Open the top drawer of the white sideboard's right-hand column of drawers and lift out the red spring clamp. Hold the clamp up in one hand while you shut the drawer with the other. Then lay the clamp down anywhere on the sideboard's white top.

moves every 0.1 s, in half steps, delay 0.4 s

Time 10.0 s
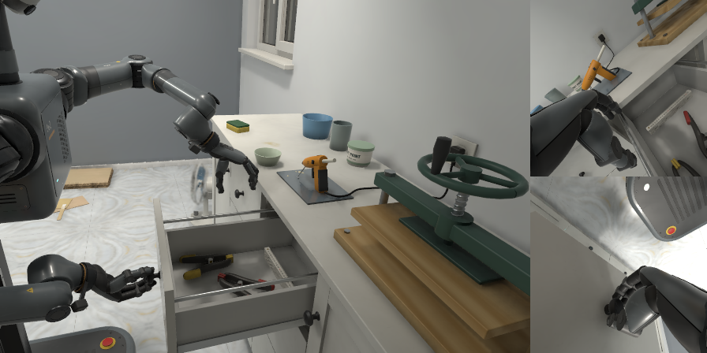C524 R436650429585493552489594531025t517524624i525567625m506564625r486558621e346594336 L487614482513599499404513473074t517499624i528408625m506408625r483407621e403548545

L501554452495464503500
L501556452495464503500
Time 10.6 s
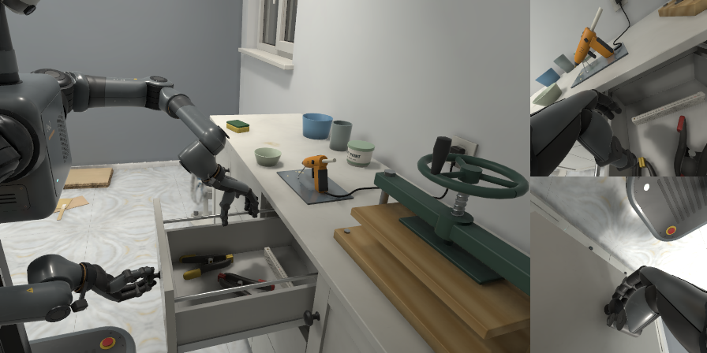C524 R436650429585493552489594531025t517524624i525567625m506564625r486558621e346594336 L489632468509600497422505438074t517499624i528408625m506408625r483407621e421561529

L504562444496468499500
L507558448498472500500
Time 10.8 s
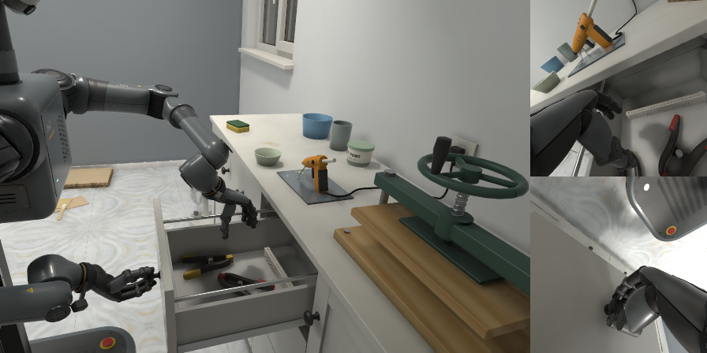C524 R436650429585493552489594531025t517524624i525567625m506564625r486558621e346594336 L489637464508600496428503430074t517499624i528408625m506408625r483407621e423564525

L507546461498478500500e512522431
L508530473498484498500e511502447
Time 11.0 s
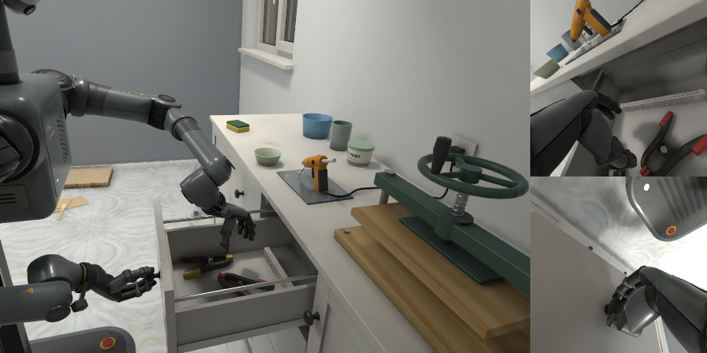C524 R436651429585493552489594531025t517524624i525567625m506564625r486558621e346594336 L489646456508600496441501419074t517499624i528408625m506408625r483407621e428573512

L504514486
hold
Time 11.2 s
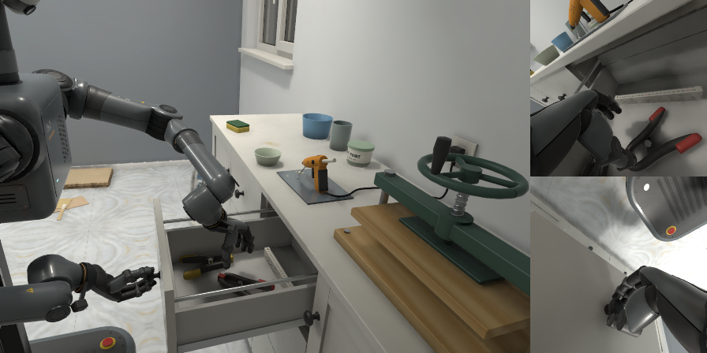C524 R436650429585493552489594531025t517524624i525567625m506564625r486558621e346594336 L490652450508600496451500413074t517499624i528408625m506408625r483407621e430577503

L498498502500500500500
L500498502
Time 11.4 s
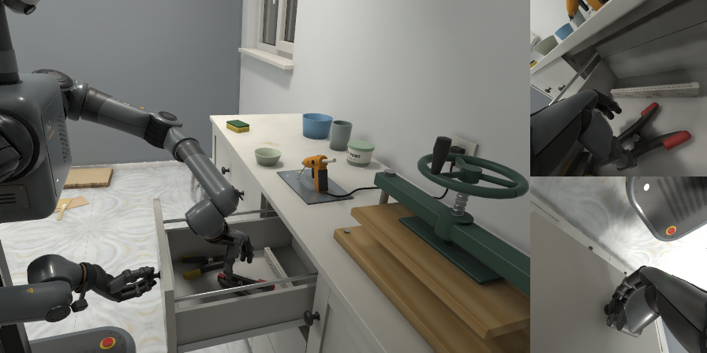C524 R436650429585493552489594531025t517524624i525567625m506564625r486558621e346594336 L491656447509600496456500410074t517499624i528408625m506408625r483407621e431578497

hold
L498502500t500498500i500502500m500503500r500503500
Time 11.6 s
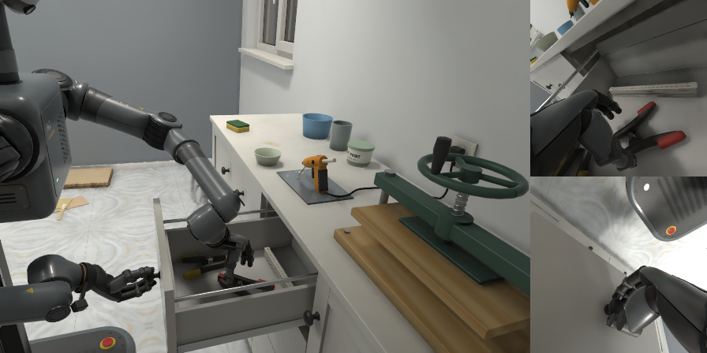C524 R436650429585493552489594531025t517524624i525567625m506564625r486558621e346594336 L491657446509599496457500410074t517499624i528408625m506408625r483407621e431578496

L496518501t500496500i500505500m500505500r500505500
L495534503t500498500i500501500m500501500
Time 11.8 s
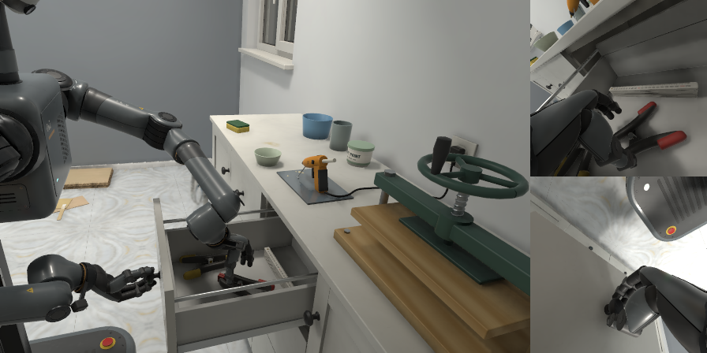C524 R436650429585493552489594531025t517524624i525567625m506564625r486558621e346594336 L491657447509599496457500410074t517499624i528408625m506408625r483407621e431578496

L495540503t500491500i500504500m500502500
L495536503t500499500i500502500
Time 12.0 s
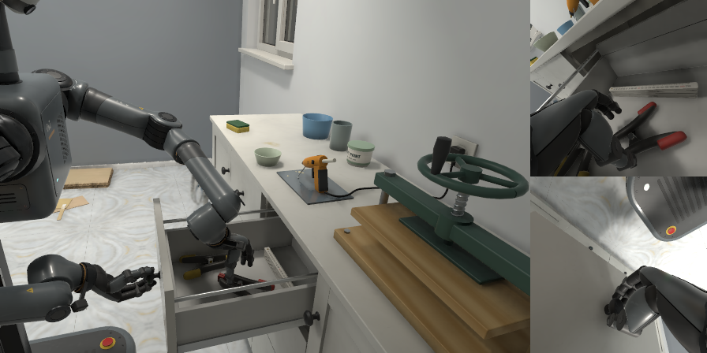C524 R436650429585493552489594531025t517524624i525567625m506564625r486558621e346594336 L491657446509599496457500410074t517498624i528408625m506408625r483408621e431578496

L494530503t500494500i500504500m500503500
L496522501t500502500i500500499m500501500
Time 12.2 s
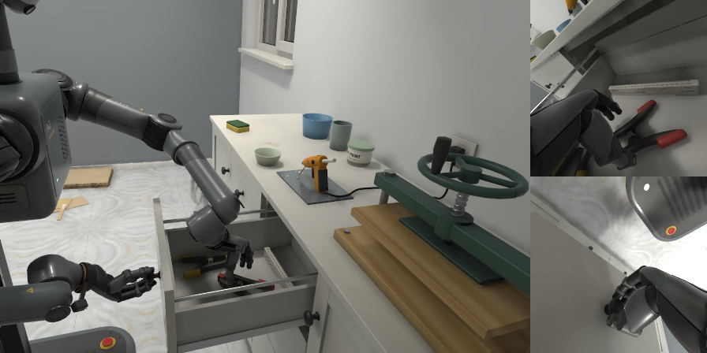C524 R436651429585493552489594531025t517524624i525567625m506564625r486558621e346594336 L491659447509599496457500410069t517496624i527411625m506411625r484411621e431578496

L498510502i500499500
hold
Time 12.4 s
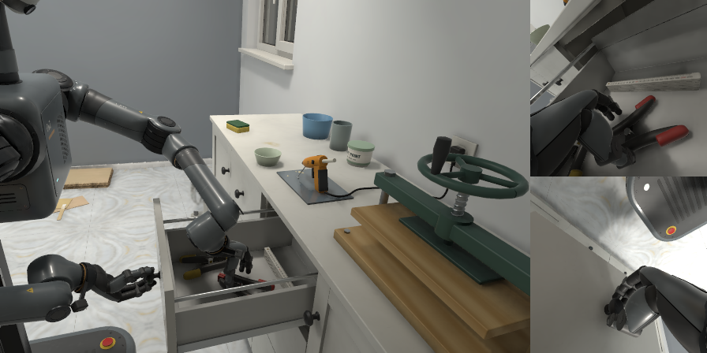C524 R436650429585493552489594531025t517524624i525567625m506564625r486558621e346594336 L491664447509599496457500410065t517493624i527412625m506411625r484412621e430580495

hold
L498502500
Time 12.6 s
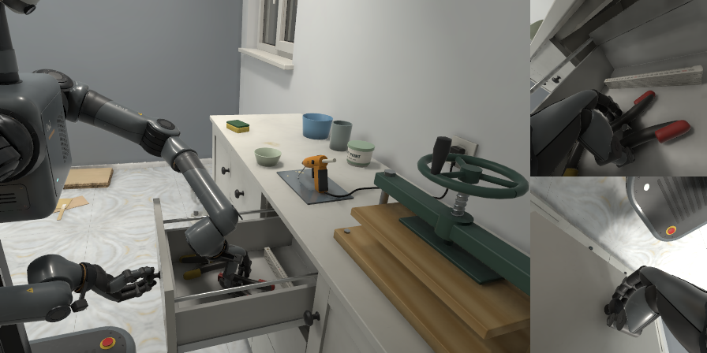C524 R436650429585493552489594531025t517524624i525567625m506564625r486558621e346594336 L490667447509599496457500410062t517492624i527414625m506413624r484412621e429582494

Lt500498500i500503500m500502501r500503500
L498500500t500496500i500505500m500505501r500505500
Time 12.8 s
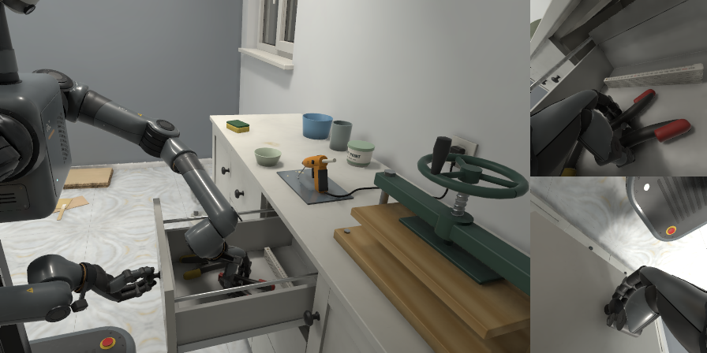C524 R436650429585493552489594531025t517524624i525567625m506564625r486558621e346594336 L490667447509599496457501410065t517494624i527412625m506413624r484412621e429582494

L498496500m500505500r500505500
L498496500t500496500i500505500m500505500r500505500
Lt500496500i500505500m500505500r500505500
Li500505500m500505500r500505500
Lt500501500i500499500m500505500r500505500
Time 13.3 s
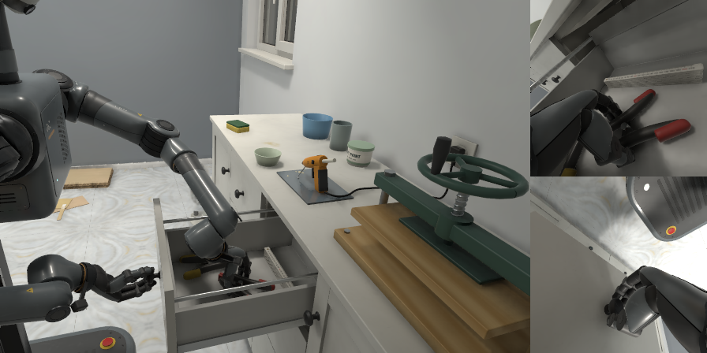C524 R436651429585493552489594531025t517524624i525567625m506564625r486558621e346594336 L490667448509599496457501410060t517492624i527416625m506415625r484415621e429582494

Lt500495500i500503500m500501500r500505500
Lt501480498i499510499m500504499
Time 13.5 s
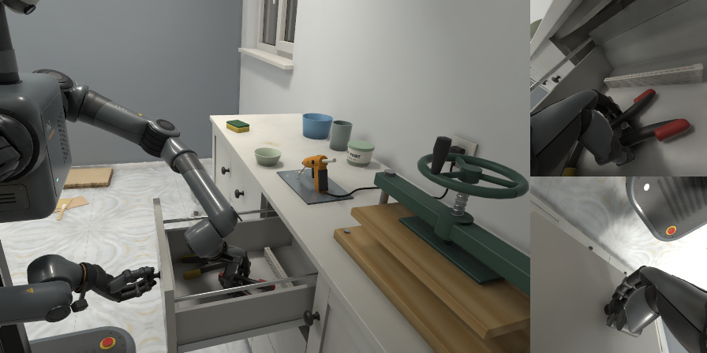C524 R436651429585493552489594531025t517524624i525567625m506564625r486558621e346594336 L490667447509599496457500410055t517490624i527418625m506418625r484418621e429582494

Lt502467493i499518497m500507498
Lt503464491i499519496m500510497r500505499
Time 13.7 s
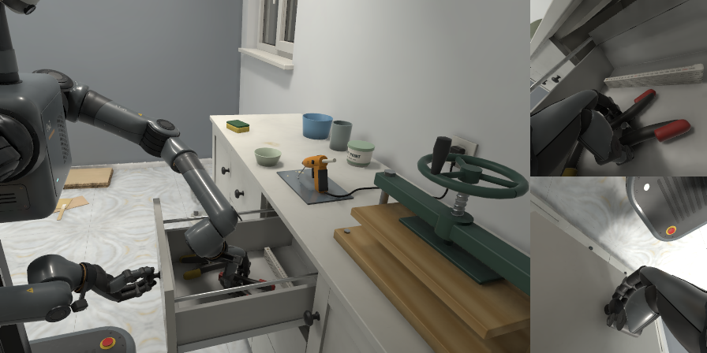C524 R436650429585493552489594531025t517524624i525567625m506564625r486558621e346594336 L490667447509599496457500410053t517490624i527419625m506421625r485421621e429582494

Lt503464491i498522496m500513497r500506499
hold
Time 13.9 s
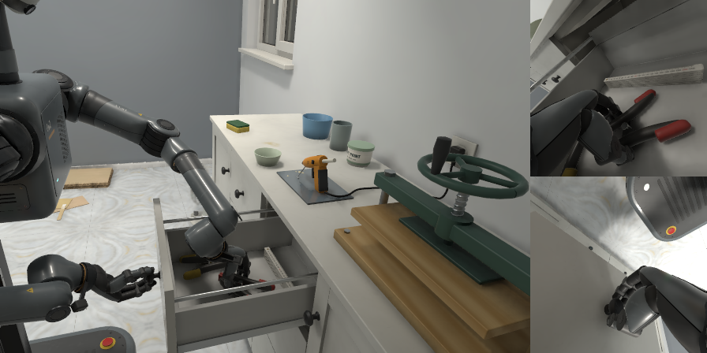C524 R436650429585493552489594531025t517524624i525567625m506564625r486558621e346594336 L490667447509599496457500410053t517490624i527420625m506421625r485424621e429582494

hold
hold
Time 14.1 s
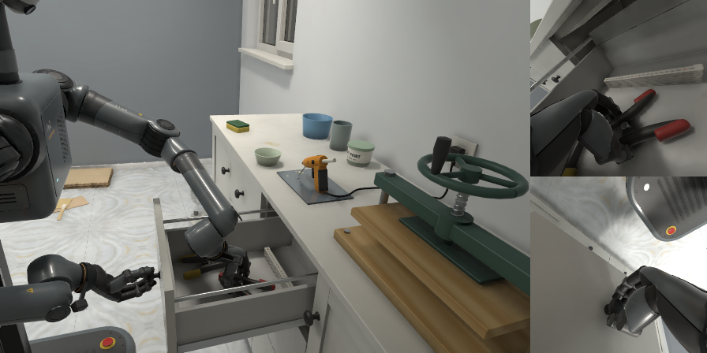C524 R436650429585493552489594531025t517524624i525567625m506564625r486558621e346594336 L490667447509599496457500410050t517487624i527420625m506421625r485424621e429582494

hold
L498496500
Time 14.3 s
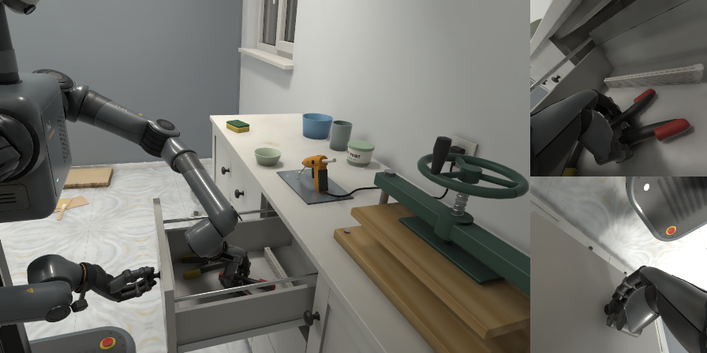C524 R436650429585493552489594531025t517524624i525567625m506564625r486558621e346594336 L490667447509599496457500410050t517487624i527420625m506421625r485424621e429582494

hold
hold
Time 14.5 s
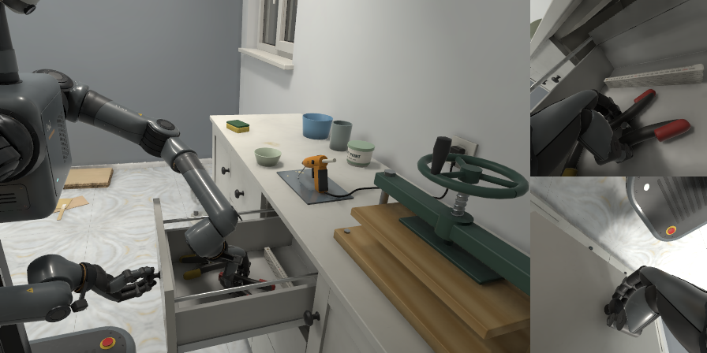C524 R436650429585493552489594531025t517524624i525567625m506564625r486558621e346594336 L490667447509599496457500410050t516487624i526421625m506422625r485425621e429582494

hold
L500482502500502500500
L499462504500504498500
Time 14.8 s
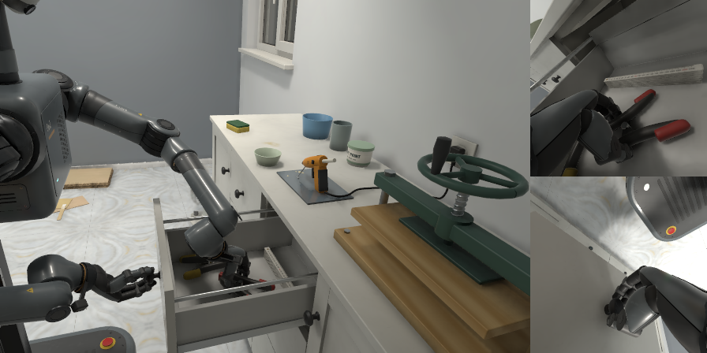C524 R436650429585493552489594531025t517524624i525567625m506564625r486558621e346594336 L490667447509599496457500410050t516487624i526421625m506422625r485425621e429582494

L495440507502506498500
L488426513502508500500
L477412521502510500500e500456557
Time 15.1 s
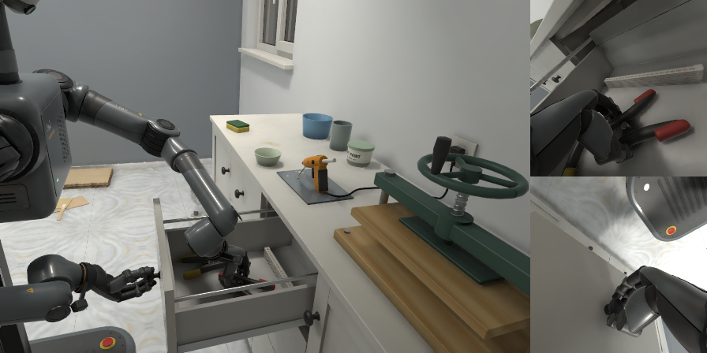C524 R436651429585493552489594531025t517524624i525567625m506564625r486558621e346594336 L490666447509599496457500410050t516487624i526421625m506422625r485425621e430581495

L468404530502510498500t504463490e495452566
L460406539502510498500e488448571
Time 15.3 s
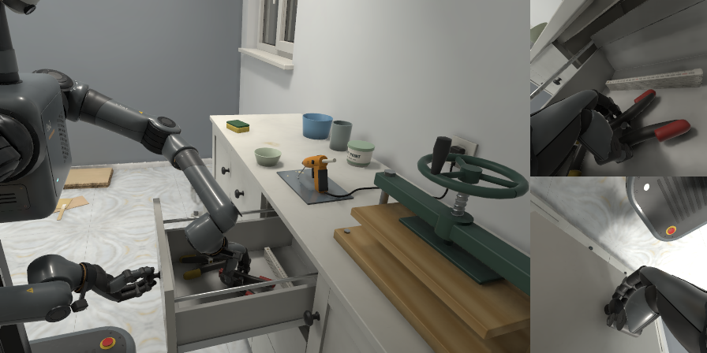C524 R436651429585493552489594531025t517524624i525567625m506564625r486558621e346594336 L490661448510599496455501411050t516487624i526421625m506422625r485425621e430578498

L456410544502510500500
L452416552502510500500
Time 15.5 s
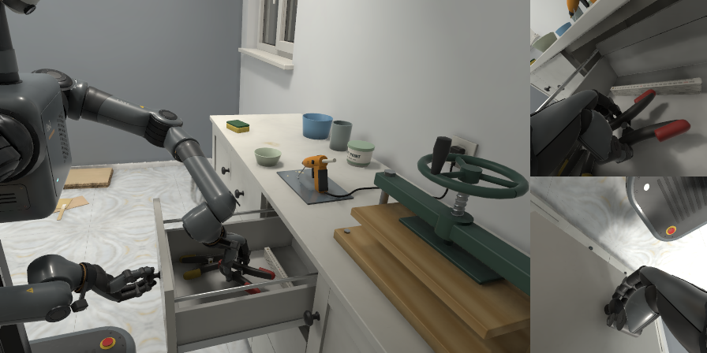C524 R436651429585493552489594531025t517524624i525567625m506564625r486558621e346594336 L488653450510599496452501412050t516487624i526421625m506422625r485425621e431573504

L449420560502508500500
L450426568502508502500
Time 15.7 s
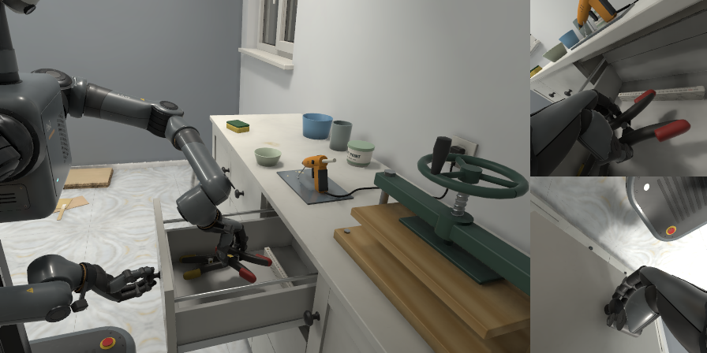C524 R436651429585492552489594531025t517524624i525567625m506564625r486558621e346594336 L485642453511599497449503414049t517487624i526421625m506422625r485425621e430567512

L454432572502508502500
L457436579500508502500
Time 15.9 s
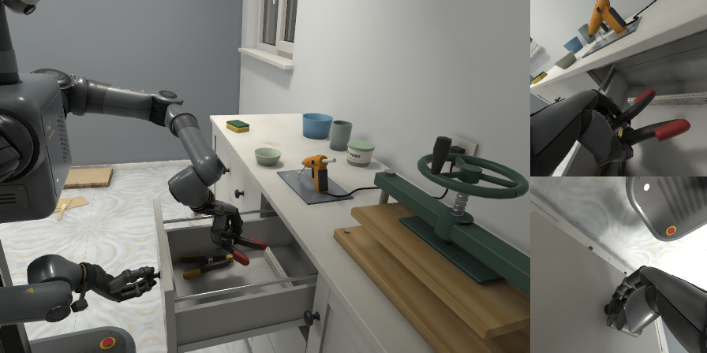C524 R436650429585493552489594531025t517524624i525567625m506564625r486558621e346594336 L480633458511599497446503416049t517487624i527421625m506422625r485425621e427561520

L460440583500508502500
L466446588500508500500
